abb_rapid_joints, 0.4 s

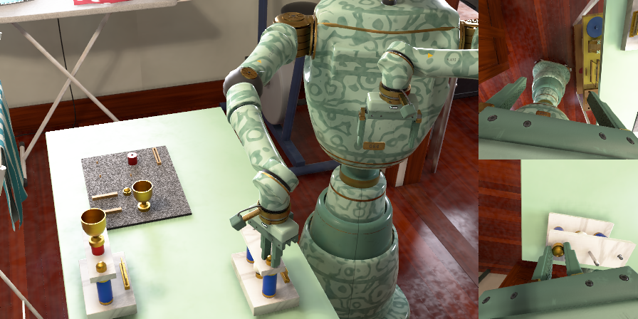R joints 97 27 -109 50 130 -92 97, 617 -281 142, 0 0 -100, -74 -67 0, 21. L joints 112 11 -92 108 139 -104 129, 349 -16 283, 0 0 -100, 0 -100 0, 110. Torso joints 373. Base. Camera 1662 -314 1139, -82 -3 -58, -5 100 1
T_ROB_R: MoveAbsJ [96.6,27.0,-108.8,50.4,129.7,-91.6,97.1], vmax, fine, tool0;
T_ROB_R: g_MoveTo 20.7;
T_ROB_L: MoveAbsJ [112.0,11.2,-91.8,108.4,138.7,-104.3,129.2], vmax, fine, tool0;
T_ROB_L: g_MoveTo 110.0;
Set_torso [373.4];
Set_base [0.0,0.0,0.0];

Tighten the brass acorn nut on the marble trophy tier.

T_ROB_R: MoveAbsJ [96.7,27.0,-108.9,50.6,129.8,-91.6,97.8], vmax, fine, tool0;
T_ROB_R: g_MoveTo 37.3;
